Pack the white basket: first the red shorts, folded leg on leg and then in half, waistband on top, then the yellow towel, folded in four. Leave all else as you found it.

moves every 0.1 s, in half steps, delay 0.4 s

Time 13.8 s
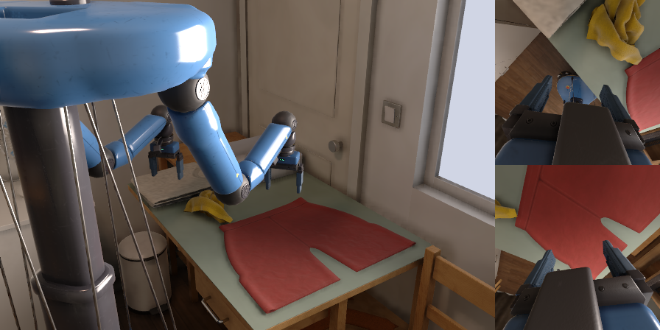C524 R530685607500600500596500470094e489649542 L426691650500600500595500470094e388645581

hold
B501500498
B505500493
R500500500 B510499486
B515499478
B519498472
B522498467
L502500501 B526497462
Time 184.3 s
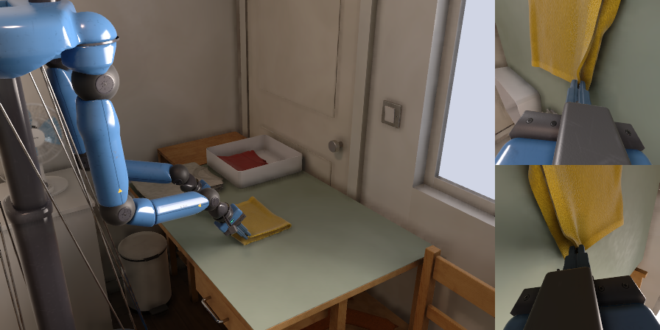C524 R498732612552579531570439537004e409664544 L468732660552579531430561462003e361664636

hold
hold
R500500500500500500524 L500500500500500500525
hold
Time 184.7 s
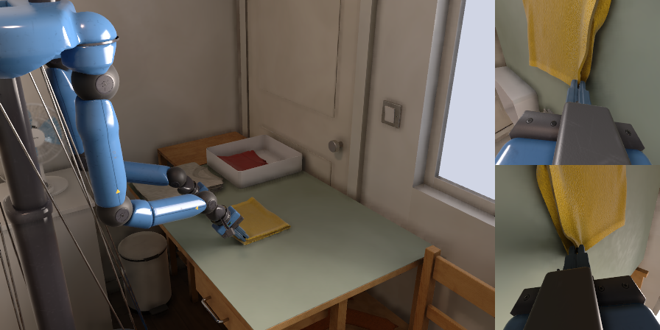C524 R497734611553579531570439537004e407664543 L467733658553579531430561463003e359664636

hold
hold
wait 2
R498498499
R493494496 L493494496
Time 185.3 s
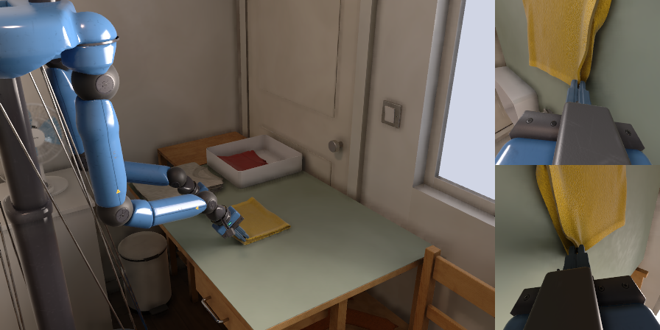C524 R497734611553579531570439537009e408664543 L467734659553579531430561462009e359664636

R488490492499500502500 L486488491
R485482490498500504500 L481482489498500504500
R479474488497500505507 L481474489497500505508
R476466486496502507500 L478468489496502507500
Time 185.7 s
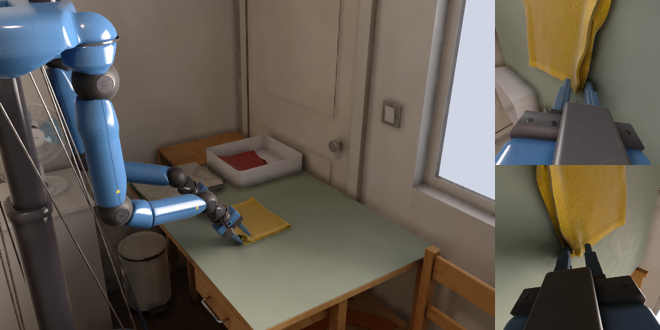C524 R496733611553579531570439537028e407664543 L467733658553579531430561462028e359664636

R478462485497504510511 L478462489496502509512
R479458483497506512500 L479456492497504512500
R481454484497508514500 L480454495496506513500
R484456488497510514500 L486456497496506513500
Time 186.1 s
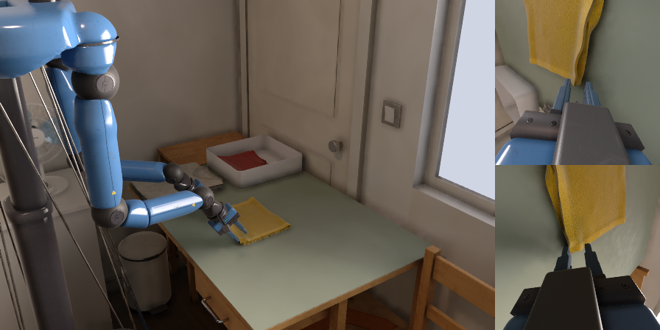C524 R493729608550581530572442538028e404664540 L462729656550581530429559462030e355664636

R487462489498508513500 L490462497498506513500
R494476495498506508500 L494478499498504508500
R499492497 L497492501
hold
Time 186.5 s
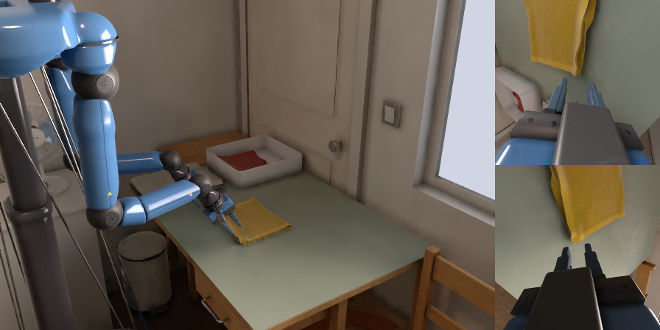C524 R488719605544586526579449535028e402664538 L458719655544586526422551463040e352664635

hold
hold
hold
R496496505503504504500 L508498502500506504500
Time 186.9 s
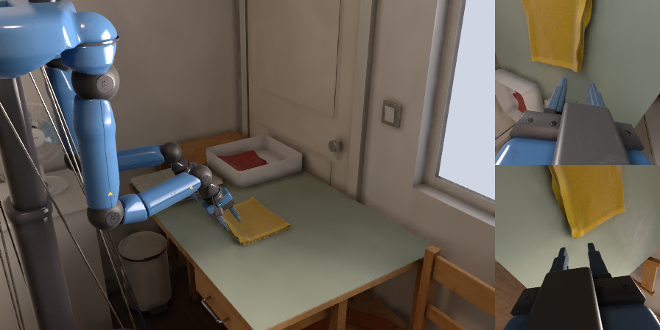C524 R487715604540588523583454532039e402664538 L457715655540588524419547464040e353664635

R491494509503510508500 L514494503500512509500
R490494515502514510500 L518492504499514511500
R489492517503516512503 L520494505498516513503
R485492517504518515500 L523492507500520513500
R484490519504520515500 L525490508499522515500
R482488523503522517500 L525488508498522517500
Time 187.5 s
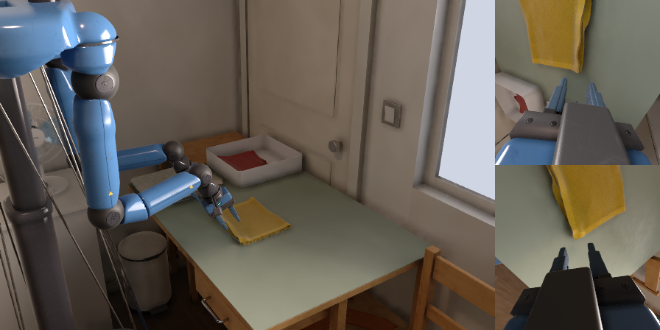C524 R486714605539589523585456529039e403664539 L458714655538590522416544468040e356664636

R481488522503522517500 L527488509500524518500
R481488524505522518500 L530488508500526518500
R479488525504524520500 L530488508498526517500
R479488525504526520500 L531486510499526520503
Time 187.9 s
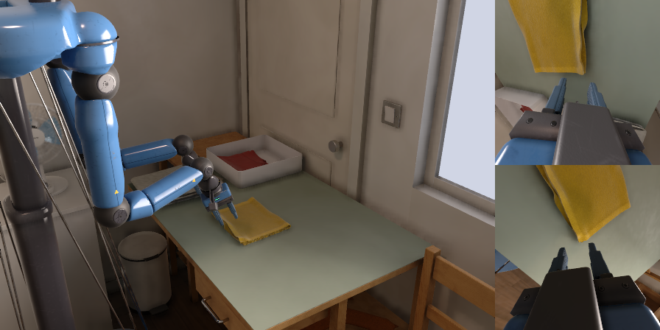C524 R483713609532592521592464516042e406664542 L463713656532593516408535480043e365663637

R479488525504526520503 L531486510499528520500
R481486526506524521500 L531486510499528520500
R481486524505524518504 L529486510499526520500
R481486524505524518500 L529486510498526517500
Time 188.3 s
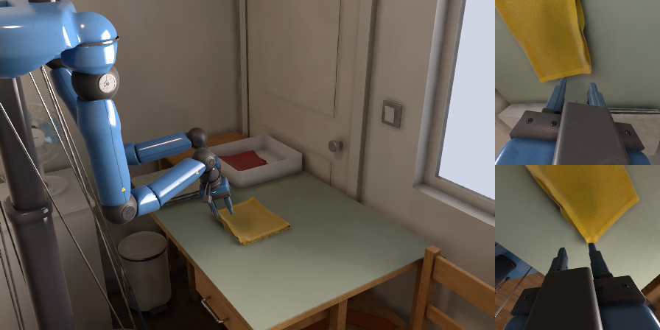C524 R479710614523596518597477498042e411664546 L470710658521597511402522499043e378661639

R480488523505522518500 L527486509498524517500
R480488523503522517500 L525486508500522518500
R482488523504520515500 L525488508499522515500
R486488520505518513500 L521490508500520513503
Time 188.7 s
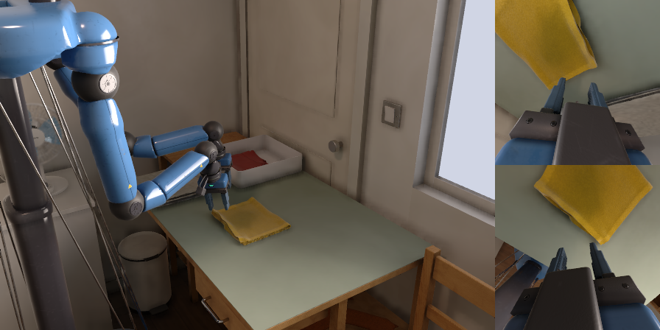C524 R474707620512598518597492478046e414664550 L476707660508599507402506519046e393655642

R486490515503516512500 L518490509500518513500
R489492514503514512500 L517490506499516511500
R491492514502512510500 L515490505498512508500
R494496508502508505500 L509494504500508504500
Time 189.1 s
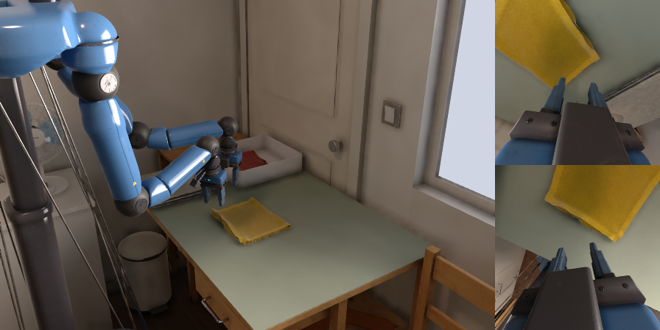C524 R470705625503598520592504462046e417663554 L482705662496600506407494537046e406647645

L504498502
hold
hold
hold
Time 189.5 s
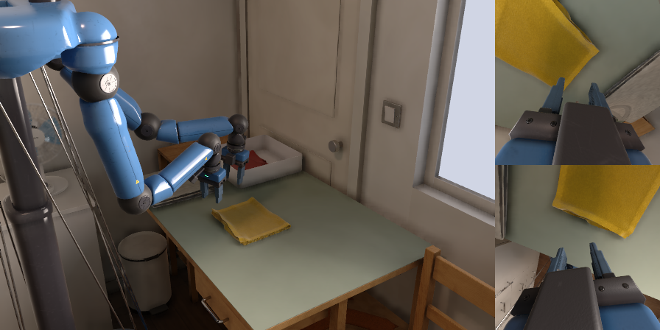C524 R468703628497598522587513452046e419663556 L486703664488599506413486548049e414639646

hold
B500500499
B503503492
B509510479
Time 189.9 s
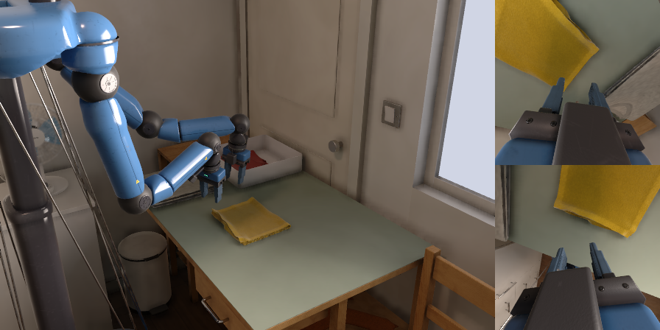C524 R467703629497597522586514451046e419663556 L486703664488599507414486549049e415639646

B515517464
B521523452
B526527442
B530530434
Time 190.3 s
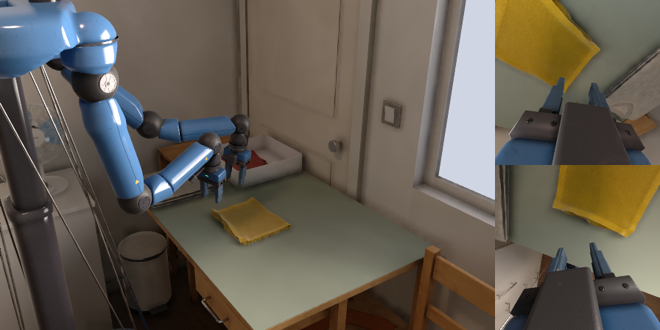C524 R468703628497597522585514449046e419663556 L488702663488599507415486550049e416639646

B532532429
B532532428
B530530431
B527528437
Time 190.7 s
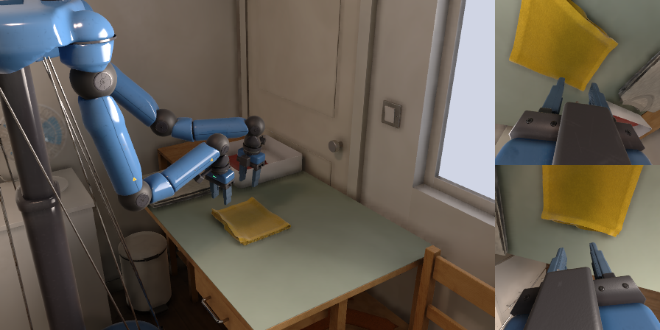C524 R478703625501597522576514437046e418663561 L503703656489599509424486563049e427639651

B523524446
B518519457
B513513470
B506507485
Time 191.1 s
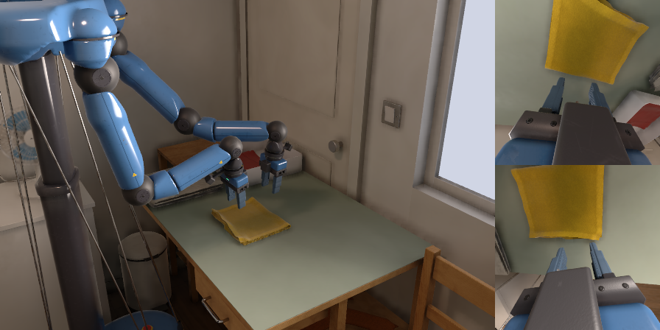C524 R491703618505597522561514422046e419663568 L522703643491599511439486578049e447639654

hold
hold
hold
hold
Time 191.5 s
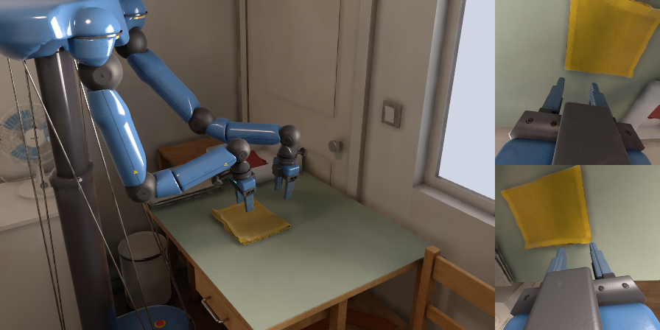C524 R498703613508597521551514415046e420663573 L532703634492599512449486585049e460639653

hold
B500500500
R502506501 L502506501
R498516499e500518500 L498516499e500518500
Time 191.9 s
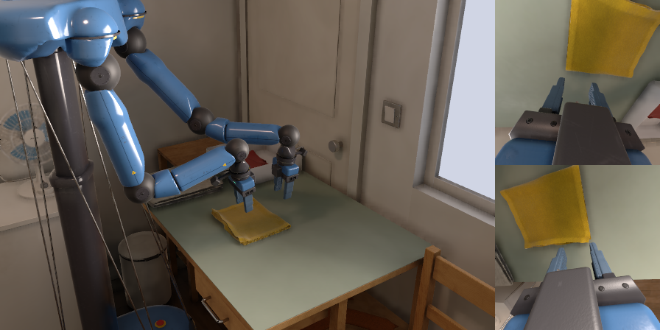C524 R497703612508597521551514415046e420663573 L531702634493599512449486585049e460639653

R496532498e500536500 L496532498e500536500
R498546499e498544499 L498546499e500544500
R502550501e498542499 L502550501e500540500
R502546501e500540500 L502546501e500540500
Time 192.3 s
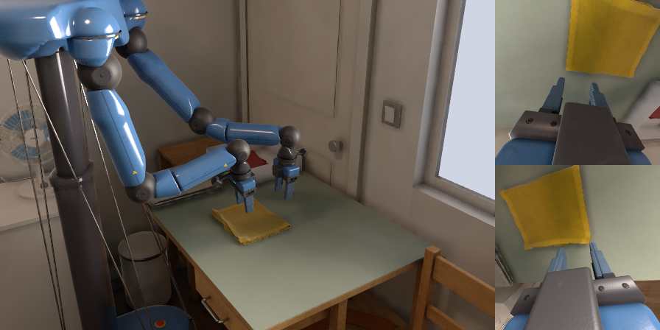C524 R498704613508597521551514415046e419663573 L531704634493599512449486585049e460639653

R500540500e500540500 L500540500e500540500
R500536500e500540500 L500536500e500540500
R498532499e502540501 L498534499e500540500
R500522500e502538501 L500522500e500538500
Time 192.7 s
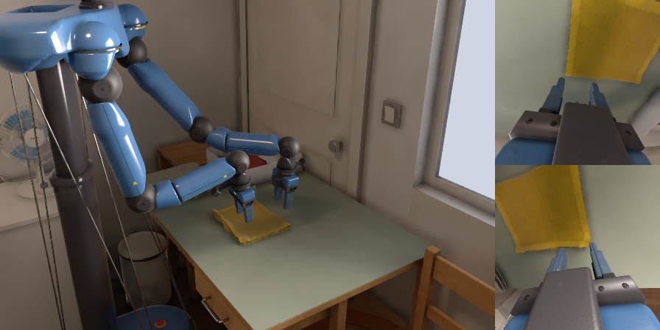C524 R497714612508597521551514415046e419671573 L531714634493599512449486585049e460647653

R500510500 L500508500
hold
hold
hold
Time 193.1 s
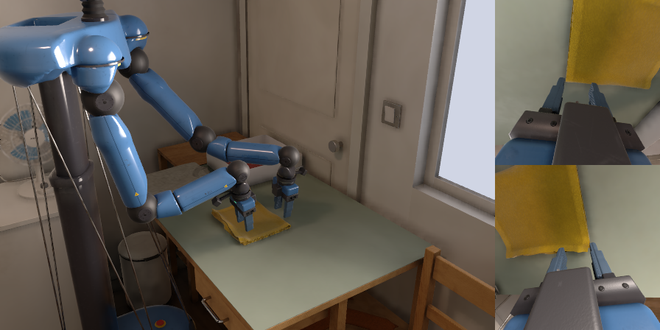C524 R497722612508597521551514415046e419680573 L531722634493599512449486585049e460656653

hold
R500510500 L500512500
R501522498 L501522498
R500530496 L501530498
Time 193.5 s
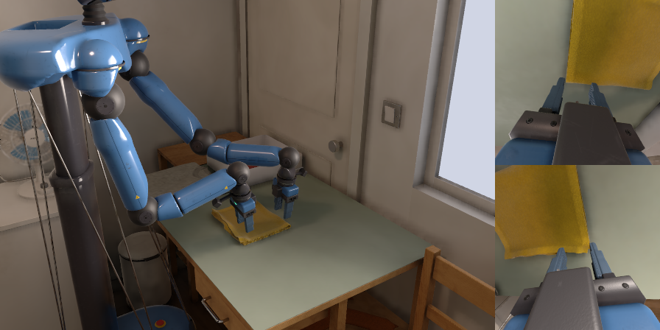C524 R497723612508597521551514415046e419683573 L531722634493599512449486585049e460659653

R503534495502500501500 L501536498502502501500
R503536495 L501538498
R502534496 L503536499
R499530497 L503532499
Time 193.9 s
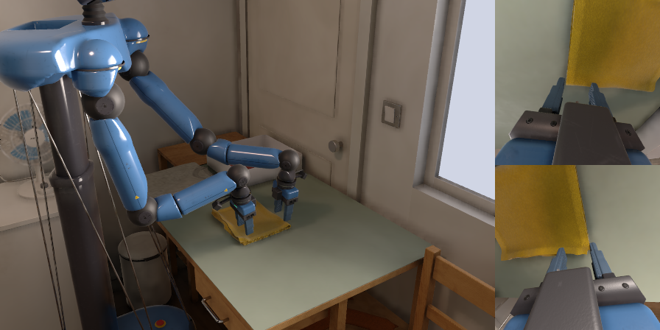C524 R497726612508597521551514415046e419683573 L531726634493599512449486585049e460658653

R499524497 L503524499
R501512498502502501500 L501512498
hold
R500498500500500500500 L498502499
